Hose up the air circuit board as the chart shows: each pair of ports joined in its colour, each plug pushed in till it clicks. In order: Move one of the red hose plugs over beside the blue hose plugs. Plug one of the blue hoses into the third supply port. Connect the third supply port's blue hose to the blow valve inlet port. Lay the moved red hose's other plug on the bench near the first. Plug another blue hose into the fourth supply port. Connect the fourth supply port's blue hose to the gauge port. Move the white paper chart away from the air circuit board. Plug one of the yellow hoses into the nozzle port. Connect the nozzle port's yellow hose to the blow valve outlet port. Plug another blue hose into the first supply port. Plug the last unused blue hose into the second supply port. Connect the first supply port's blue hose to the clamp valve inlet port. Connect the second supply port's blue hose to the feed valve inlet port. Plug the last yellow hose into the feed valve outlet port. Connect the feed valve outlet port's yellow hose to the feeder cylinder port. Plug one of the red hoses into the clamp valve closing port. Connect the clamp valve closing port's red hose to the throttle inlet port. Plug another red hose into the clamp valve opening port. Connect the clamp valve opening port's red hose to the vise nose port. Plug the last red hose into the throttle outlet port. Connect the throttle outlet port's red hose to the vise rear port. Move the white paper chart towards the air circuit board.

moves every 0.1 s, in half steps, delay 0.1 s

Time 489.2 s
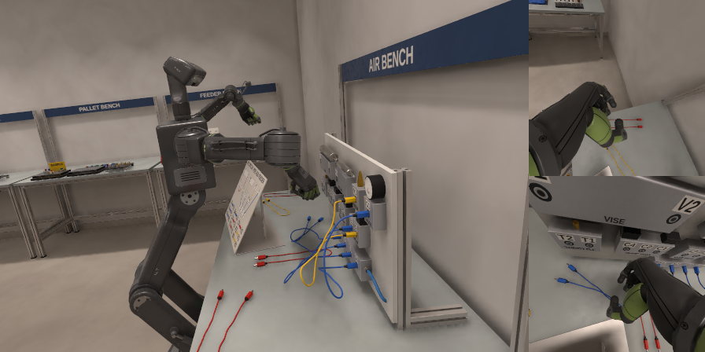C515 R526601536479591536588533466016t517525607i517569608m507543574r490540566l479539559e510536452 L491534673565572475501466406014t517473606i518433608m506457574r491459566l478461560e397532674

R503558576500480496500
R509556574502478488500
R513556574501476480500e521532571
R517556569501474472500
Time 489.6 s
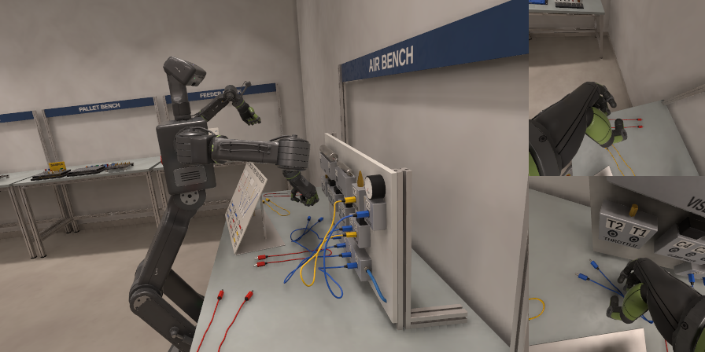C515 R528614553480593532594527481016t517525607i517569608m507543574r490540566l479539559e516544468 L491534673565572475501466406014t517473606i518433608m506457574r491459566l478461560e397532674

R520554563501470464500
R520550551503470462500
R515544535503476464500
R511540520503482470500e497530522
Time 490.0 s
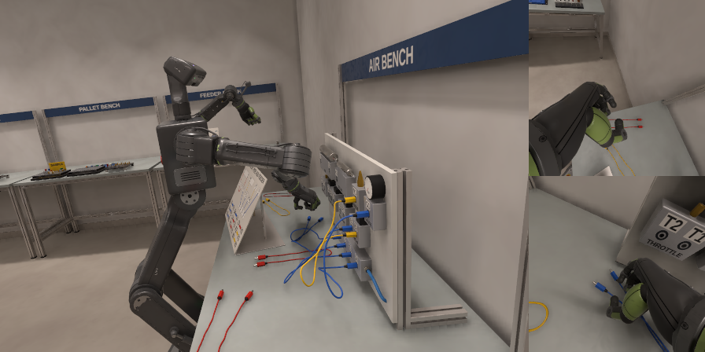C515 R533626564497595530600502501016t517525607i517569608m507543574r490540566l479539559e517553478 L491534673565572475501466406014t517473606i518433608m506457574r491459566l478461560e397532674

R506532508503488482500e494526512
R502524500502494490500e496518504
R500514496
R500506498
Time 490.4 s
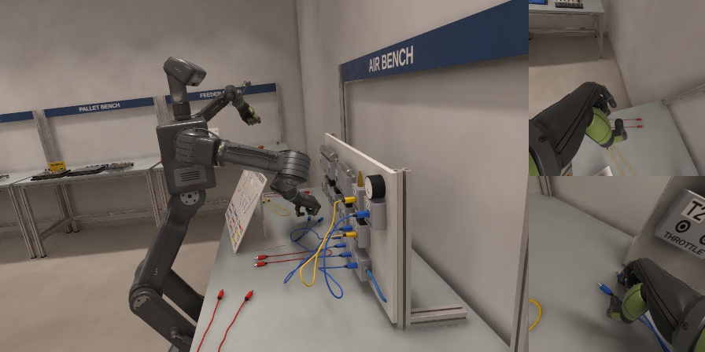C515 R534632566504595531600493507016t517525607i517569608m507543574r490540566l479539559e516556480 L491534673565572475501466406014t517473606i518433608m506457574r491459566l478461560e397533674

hold
hold
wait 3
R498498494
hold
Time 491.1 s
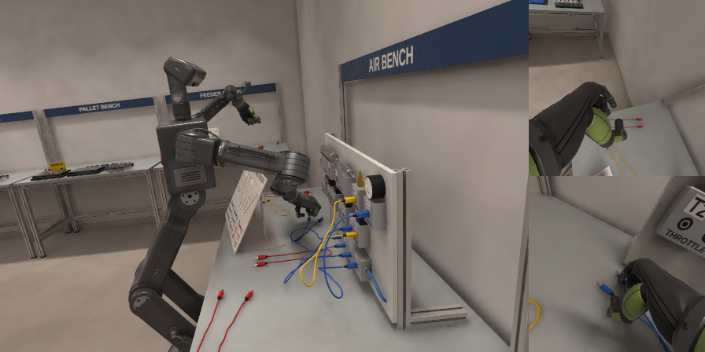C515 R534632566505595531600493507016t517525607i517569608m507543574r490540566l479539559e516557480 L491534673565572475501466406014t517473606i518433608m506457574r491459566l478461560e397533674

hold
hold
R502516506500500502500
R505532514500500504500
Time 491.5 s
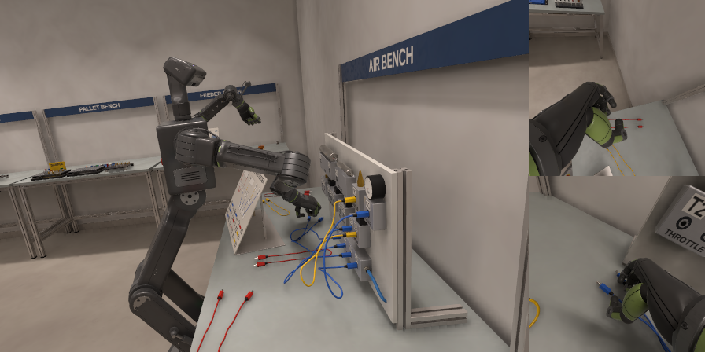C515 R534633566504595531600494507016t517525607i517569608m507543574r490540566l479539559e516557480 L491534673565572475501466406014t517473606i518433608m506457574r491459566l478461560e397533674

R503534516500500504500
R503524514502500504500
R500518510
R500514504
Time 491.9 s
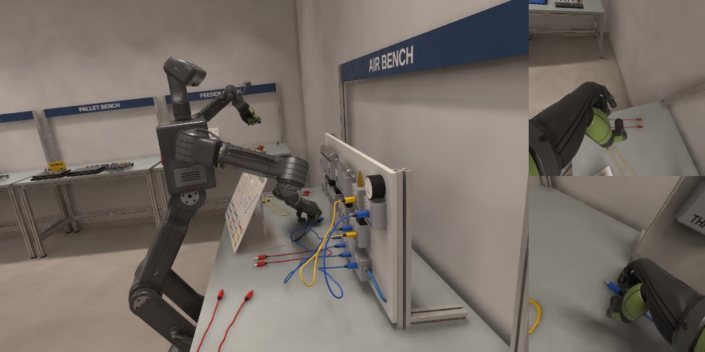C515 R535639569501595532600497507016t517525606i517569608m507543574r490540566l479539559e515561484 L491534673565572475501466406014t517473606i518433608m506457574r491459566l478461560e397533674

R498512498
Rt500499501
hold
Rt500498502 L502498498
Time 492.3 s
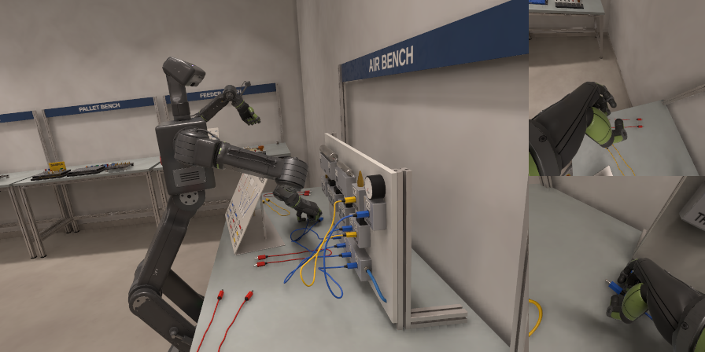C515 R535640570501595532600497507015t517526605i517569608m507543574r490540566l479539559e515562484 L491534672565572475501466406014t517473606i518433608m506457574r491459566l478461560e397533674

Rt500503502i500495500
R500506496
R500504496i500495500
R502502498t500503501i501495500
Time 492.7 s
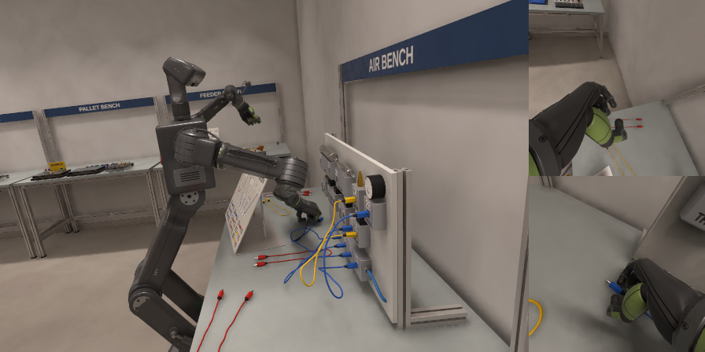C515 R534639570501595532600497507011t518528606i518564608m507543574r490540566l479539559e515562484 L491534673565572475501466406014t517473606i518433608m506457574r491459566l478461560e397532674

Ri501495500e502494508
R500504496t500503501i501495500
R500502496t500503501i501495500
R500498496t499503501i500495500
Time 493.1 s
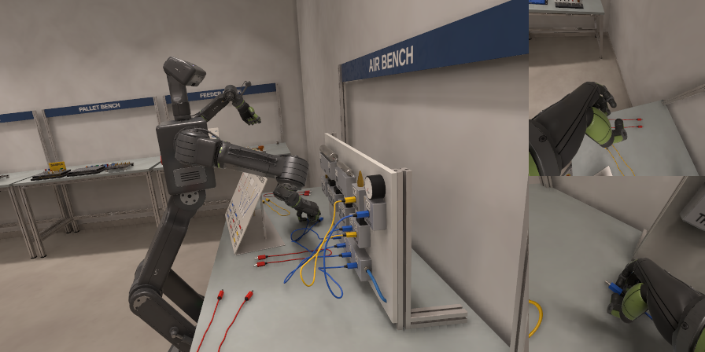C515 R535639570501595532600497507006t518531606i519559608m507543574r490540566l479539559e515561485 L491534673565572475501466406014t517473606i518433608m506457574r491459566l478461560e397532674

R500490496t500502499i500496498r500500499
R500482496t501511495i502489493m500500498r500500497l500501498
R498474498t502519489i504484487m500500497l501500497
R498470498t501513493i502489493m500500497r500500497l501501497
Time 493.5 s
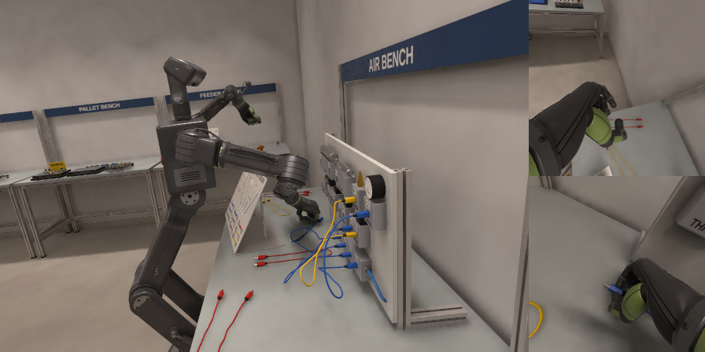C515 R535636570501595532600497507002t518533606i519556607m507543572r490540564l479539558e516559484 L492534673565572475501466406014t517473606i518433608m506457574r491459566l478461560e397532674

R498470496t501511495i501491496m500500497r500500497l501501497
R500480496t501510495m500500497r500500497
R500490498m500500497r500500497l500500498
Rm500500497r500500497l500500498
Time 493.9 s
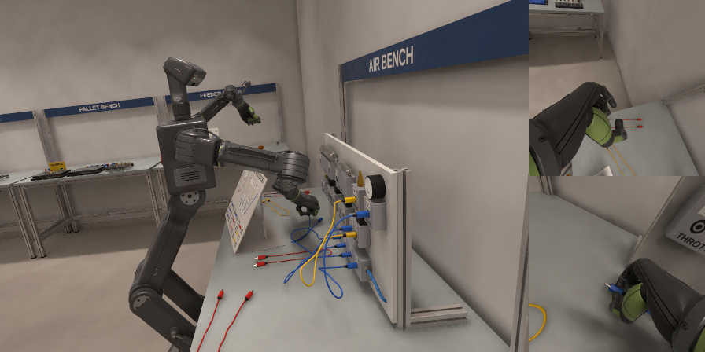C515 R535633569501595532600496507001t517534606i519556607m507543568r490540561l479540555e516557483 L491534673565572475501466406014t517473606i518433608m506457574r491459566l478461560e397532674

hold
R498496498500502502500t502508495i502491496m500500497r500501497l500501498
R496480494500508508500t501506496i501493497m500500497l500501498
R494462488505518514500t501505497i501494498
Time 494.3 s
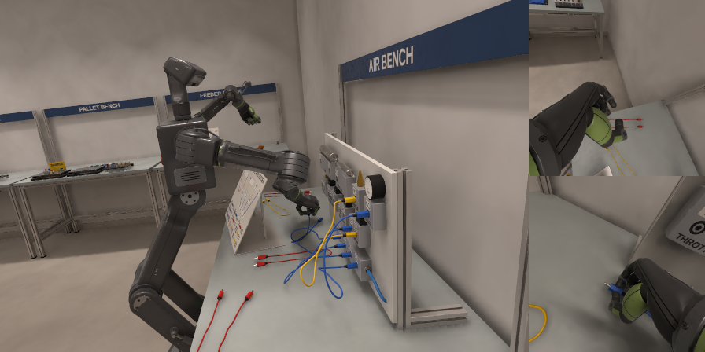C515 R535631569500595532600499504001t518534606i519557608m507543565r490541557l479541552e517556483 L491534673565572475501466406014t517473606i518433608m506457574r491459566l478461560e397532674

R491454476509530522500t500504497i501495497m500501498r500501499l500501499e503478480
R487454466511538528500t500503498i501495498l500501499e503476470
R484456461515540531500i501495497r499501499e498482458
R482462455519540533500t500504497i501494497m500501499r499501499
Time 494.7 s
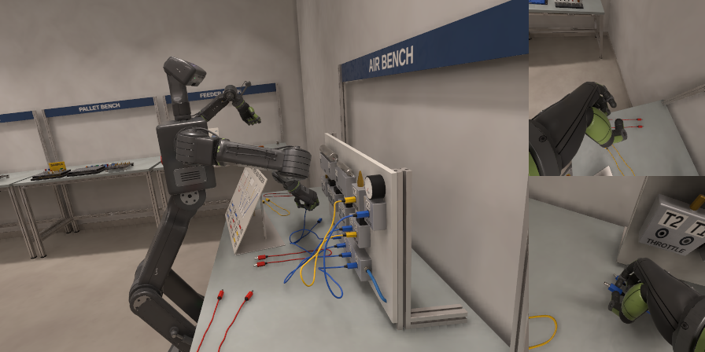C515 R532623565493592539597515483002t518534606i519557609m507544563r490542557l478542551e517553478 L491534673565572475501466406014t517473606i518433608m506457574r491459566l478461560e397532674

R484464451521540531500
R484468449521540531500t500505497i501493496
R486470447523540531500r500501500
R486472445525540529500i501494497
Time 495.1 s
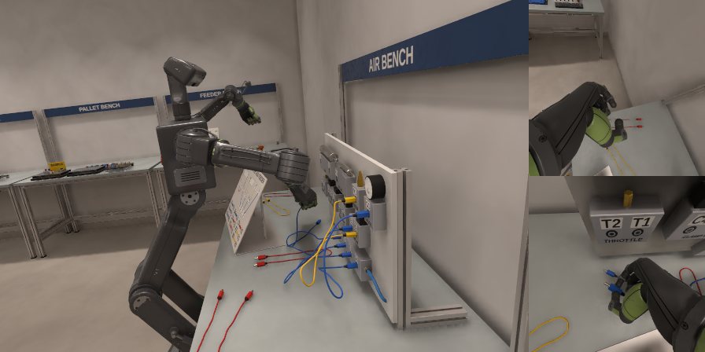C515 R528614554487580559579544458002t518534606i518557608m507545562r490543556l478542551e513552461 L491534672565572475501466406014t517473606i518433608m506457574r491459566l478461560e397532674

R488472442527538529500t500504497e465490421
R490470440529538529500t500503498i501495498
R494470438529538527500
R494474436529538525500t500501498i501496498m500500501
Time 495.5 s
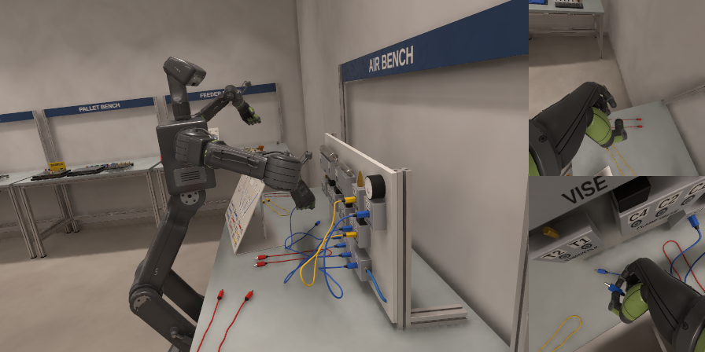C515 R527608542492563577554568450002t518534606i518557609m507545562r490543556l478542551e504550444 L491534672565572475501466406014t517473606i518433608m506457574r491459566l478461560e397532674

R498474436531536525500m500500502r500499501l501499501
R502476436533536525500m500499503r500499502l501499502
R506478438533538523500t500502499
R508480438535538521500
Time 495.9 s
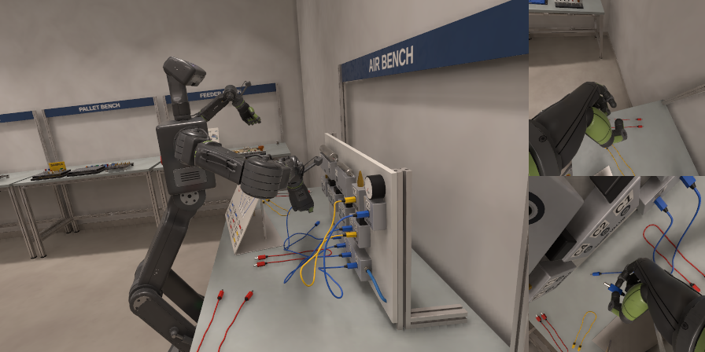C515 R528602529506543590526586457003t518533606i519557608m507544565r490542558l479541552e489547428 L491534672565572475501466406014t517473606i518433608m506457574r491459566l478461560e397532674

R510482440535538519500
R514482441535538519500
R520486447535540517500m500500501
R528490453535540515500
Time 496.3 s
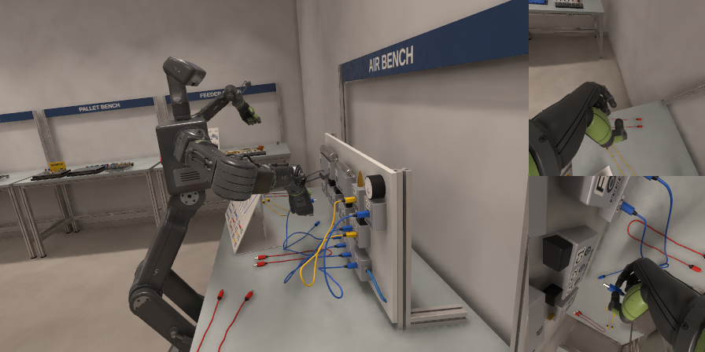C515 R532598517529521593504597477002t518533606i519557608m507544565r490542558l479541553e476543419 L491534672565572475501466406014t517473606i518433608m506457574r491459566l478461560e397532674

R531492463528534511500
R529494473522526507500
R523498485516518503500
R518498493512512502500
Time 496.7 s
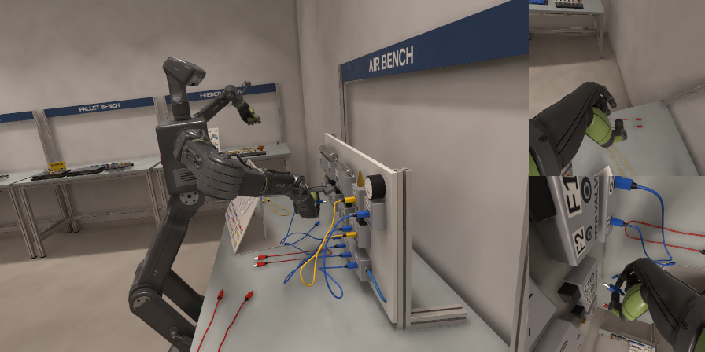C515 R539596511547507588495600495002t518534606i519557608m507544566r490542558l479541553e472541417 L491534672565572475501466406014t517473606i518433608m506457574r491459566l478461560e397532674

R510498500506506500500
R506498500502504500500
hold
hold
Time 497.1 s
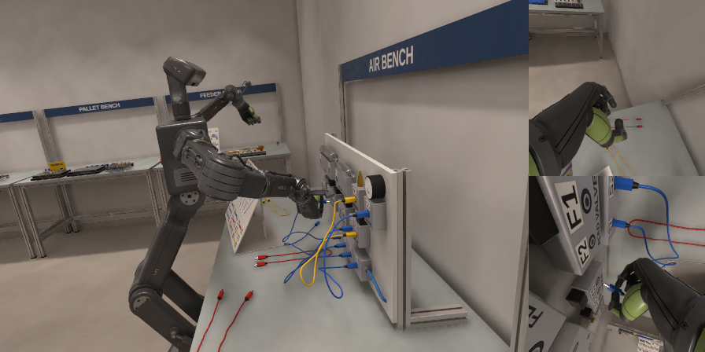C515 R541596511550504586495600498002t518534606i519557608m507544566r490542558l479541553e472542417 L491534672565572475501466406014t517473606i518433608m506457574r491459566l478461560e397532674

hold
hold
hold
R498500500
hold
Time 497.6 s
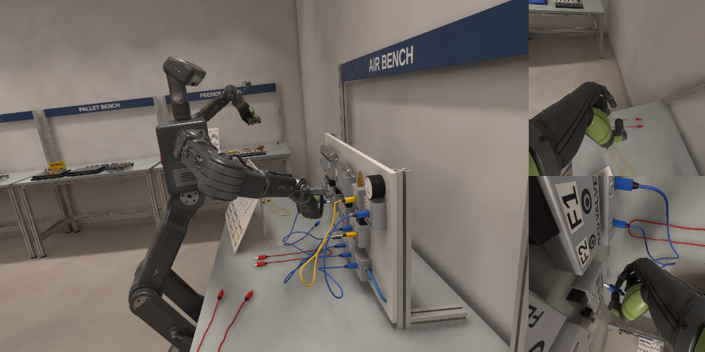C515 R541596511550504586495600498002t518534606i519557608m507544566r490542558l479541553e472542417 L491534672565572475501466406014t517473606i518433608m506457574r491459566l478461560e397532674

hold
hold
R506500500
R512500500
R512498500
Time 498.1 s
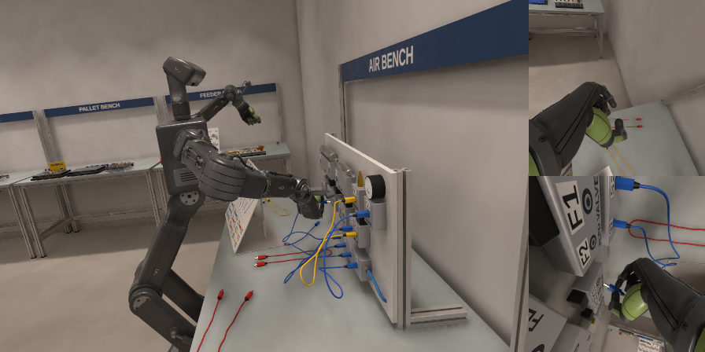C515 R542596511550504586495600498002t518534606i519557608m507544566r490542558l479541553e473542418 L491534672565572475501466406014t517473606i518433608m506457574r491459566l478461560e397532674

R508498500
R506498500
R504498500
R506498498
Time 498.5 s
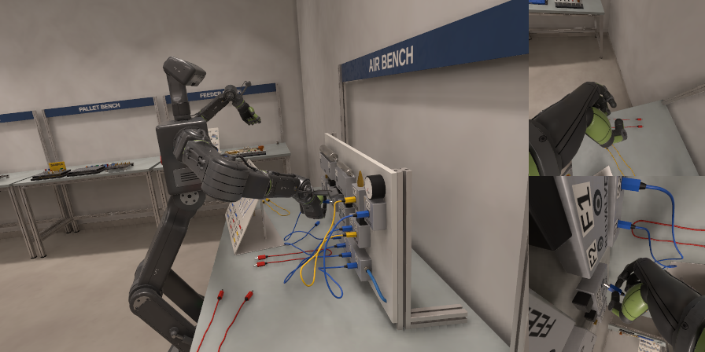C515 R543596511550505586495600498002t518534606i519557608m507544566r490542558l479541553e474543418 L491534672565572475501466406014t517473606i518433608m506457574r491459566l478461560e397532674

R508498498t500502498
R508498496t500503497m500500499
Rt500504497i500495498m500500498r500501499l500500499
R504500492i501494497m500501498r500501498
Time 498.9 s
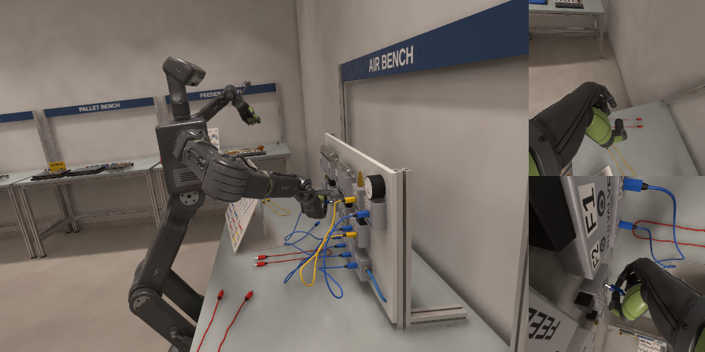C515 R544596511550505587495600498002t517534606i518558609m507544565r490542558l479541553e474543418 L491534672565572475501466406014t517473606i518433608m506457574r491459566l478461560e397532674

R502500490t500504497i501493496m500501498
R502500488t501505497i501492496l500501499
R502500488m500500499
R502500488
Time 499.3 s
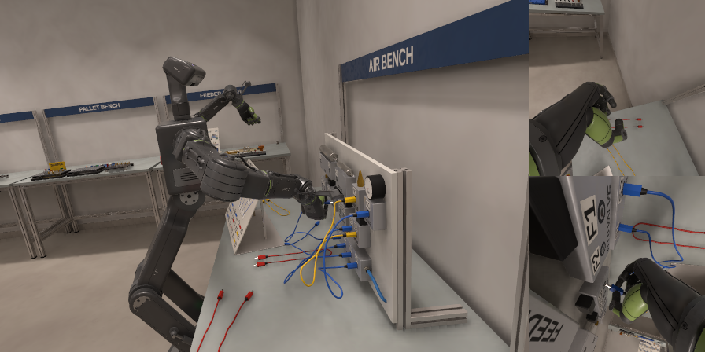C515 R544597509550504586495600498002t517534605i518558609m507545563r490543556l478542551e473543418 L491534672565572475501466406014t517473606i518433608m506457574r491459566l478461560e397532674

R502500490
R502500492
hold
hold
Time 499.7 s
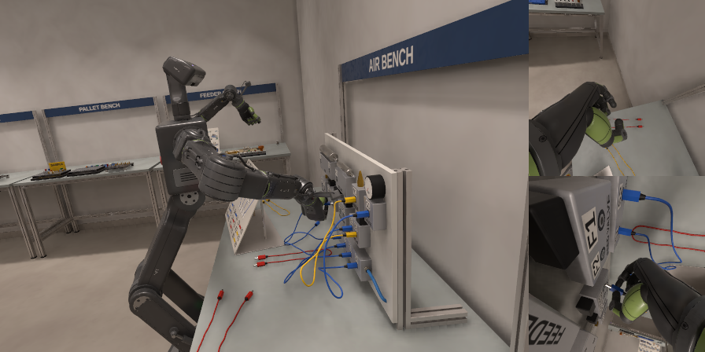C515 R544597508550504586495600498002t517534605i518558609m507545563r490543556l478542551e472542417 L491534672565572475501466406014t517473606i518433608m506457574r491459566l478461560e397532674

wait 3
R494498498
R486498501
R486500501t501504498i502494497
R492498500t501501499i501496498
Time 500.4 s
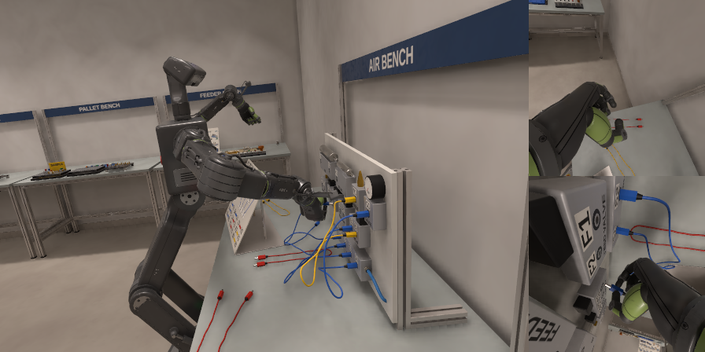C515 R543597508550504586495600498002t518534606i518557609m507545563r490543556l478542551e472542417 L491534672565572475501466406014t517473606i518433608m506457574r491459566l478461560e397532674

R496498500t500501499m500500501l501499501
Rm500500502r500499501
Rr500499502l501499502
Rm500499502
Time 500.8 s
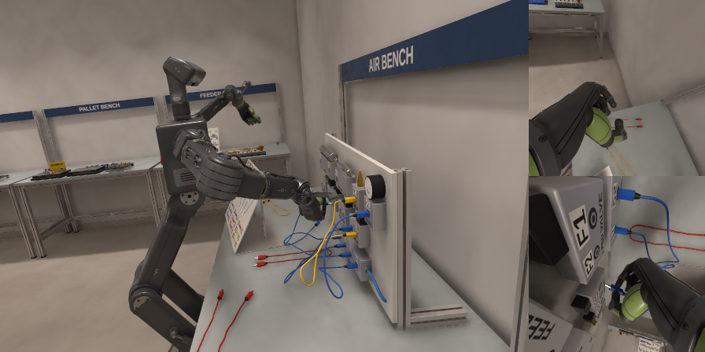C515 R542597508550504586495600498002t518534606i519557609m507545565r490542558l479541552e471542417 L491534672565572475501466406014t517473606i518433608m506457574r491459566l478461560e397532674

hold
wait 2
R500496508
R503492516
R507492514
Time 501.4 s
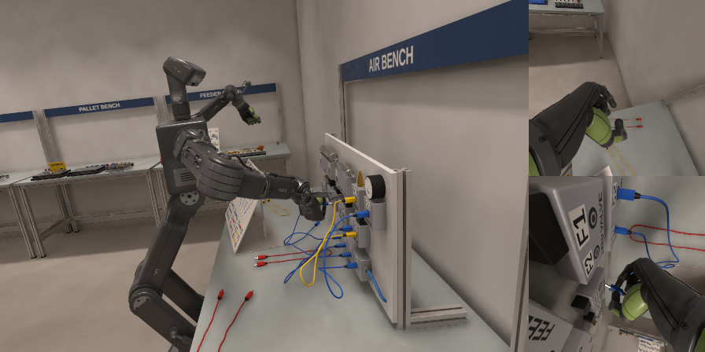C515 R542596509550504586495600498002t518534606i519557609m507544566r490542558l479541553e473542418 L491534672565572475501466406014t517473606i518433608m506457574r491459566l478461560e397532674

R508496504
R506498500
R504498498
R506498498
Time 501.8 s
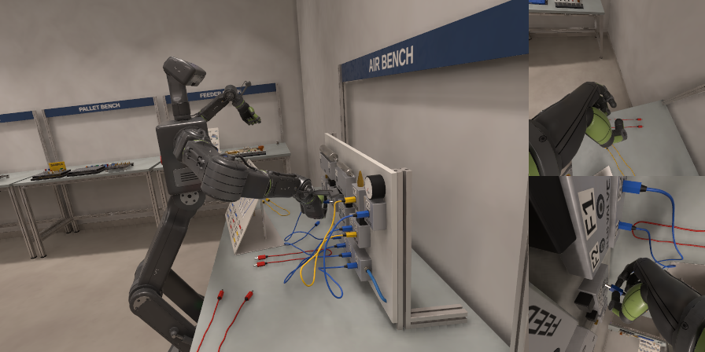C515 R544596511550504586495600498002t518534606i519557609m507544566r490542558l479541553e474543418 L491534672565572475501466406014t517473606i518433608m506457574r491459566l478461560e397532674

R508498498
R506498496i501495497
R504498494t501502499i501494497m500501499r500500499l500500499
R504500490t501503498i501493496m500501498r500501498
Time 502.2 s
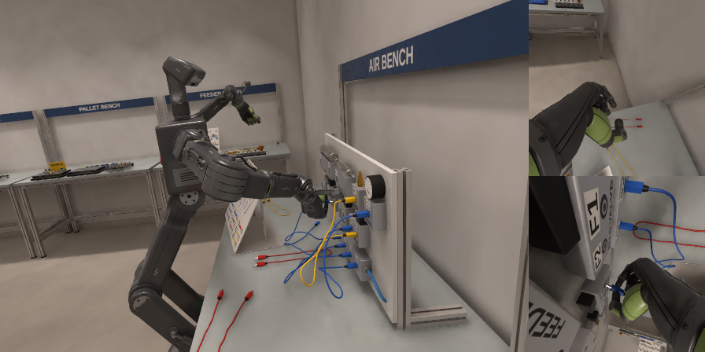C515 R545596510550505587495600498002t517534606i518558609m507544566r490542558l479541553e474543418 L491534672565572475501466406014t517473606i518433608m506457574r491459566l478461560e397532674

R502500490t501504498l500501498
R500500488t501502498i501495497m500500498
R502500488t501503498
R502500490i501494497
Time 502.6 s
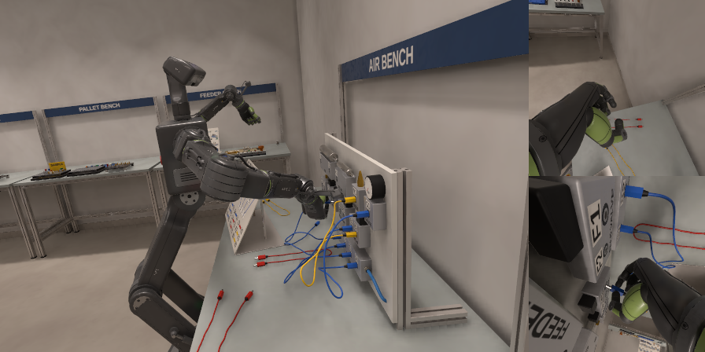C515 R545596509550504587495600498002t518534606i518557609m507545563r490543557l478542551e473542418 L491534672565572475501466406014t517473606i518433608m506457574r491459566l478461560e397532674

Rt501504497i501493496
Rt501505497
Ri502492495
Rr500500499
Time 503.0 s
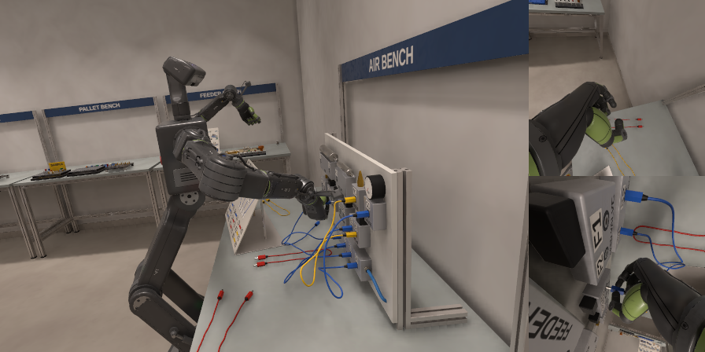C515 R545596508550504586495600498002t518534606i518558609m507545563r490543557l478542551e473542418 L491534672565572475501466406014t517473606i518433608m506457574r491459566l478461560e397532674

hold
hold
hold
hold
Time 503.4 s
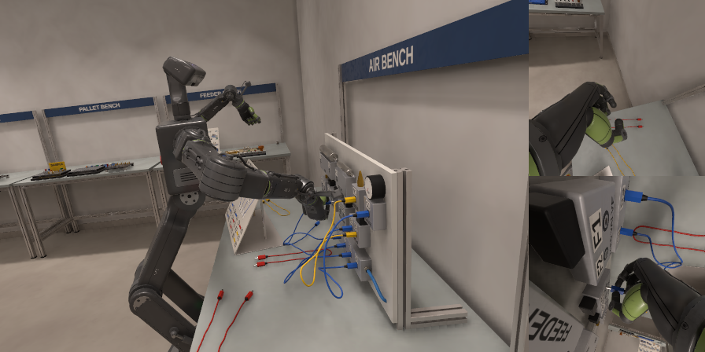C515 R545596508550505586495600498002t518534606i519558609m507545563r490543556l478542551e473542418 L491534672565572475501466406014t517473606i518433608m506457574r491459566l478461560e397532674

hold
hold
Rt502511494i502487492m500500501r500500501l500500501
R502496498t503518489i504481486
R506496498t503521487i504478484
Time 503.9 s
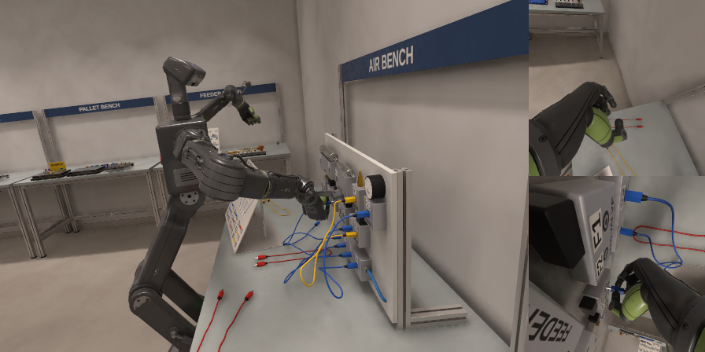C515 R545596508550505586495600498002t518534606i519558609m507545563r490543556l478542551e473542418 L491534672565572475501466406014t517473606i518433608m506457574r491459566l478461560e397532674

R510496498t503522486i505477483m500500499r499500499
R514498497l500500499
R518496497
R518496499
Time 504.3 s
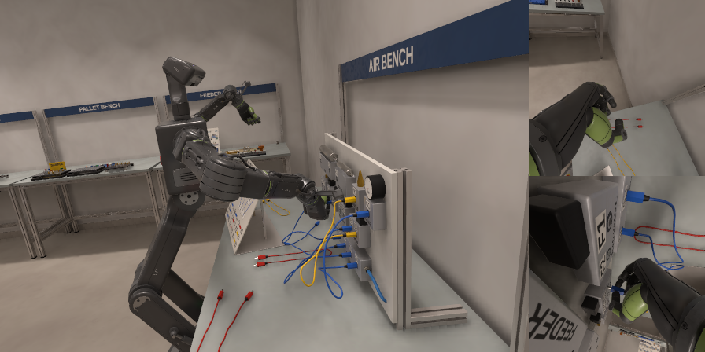C515 R546596508550505587495600498002t517534606i518557609m507545563r490543556l478542551e473543418 L491534672565572475501466406014t517473606i518433608m506457574r491459566l478461560e397532674

R520496499
hold
R518498499
hold
